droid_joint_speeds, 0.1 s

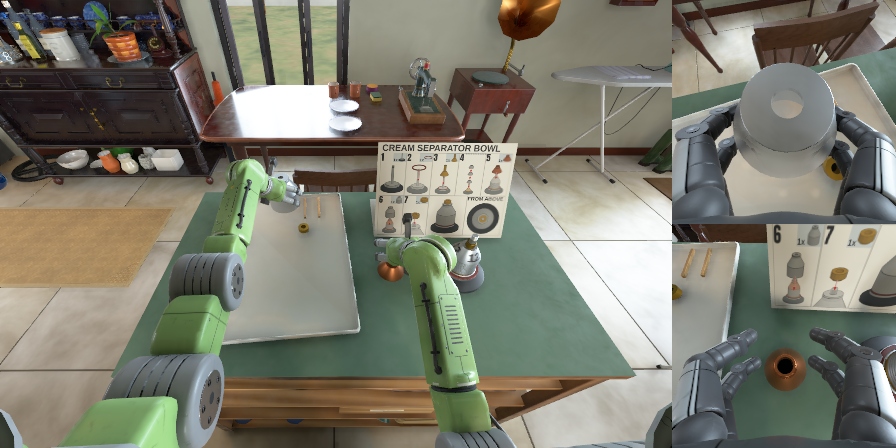R joints -4 -34 77 69 23 -80 113, 601 -165 97, 70 4 -71, 6 -100 0, 57, tips 19 -37 146, 18 37 147, -18 37 146, -18 -37 147. L joints 2 42 33 20 33 -67 86, 829 174 93, 62 -18 -77, -29 -96 0, 91, tips 19 55 147, 18 -52 147, -18 -52 147, -18 53 147. Torso joints 723. Base. Camera 116 0 691, 70 0 -72, 0 -100 0

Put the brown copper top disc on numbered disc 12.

[-0.01, -0.03, -0.05, 0.03, -0.05, 0.12, -0.04, 0.54, 0.000, 0.000, 0.000, 0.000, 0.000, 0.000, 0.000, 0.000, 0.000, 0.000, 0.000, 0.000, 0.00, -0.01, 0.01, 0.00, 0.00, 0.00, 0.00, 0.40, 0.000, 0.000, 0.000, 0.000, 0.000, 0.000, 0.000, 0.000, 0.000, 0.000, 0.000, 0.000, 0.000, 0.000, 0.000, 0.00]
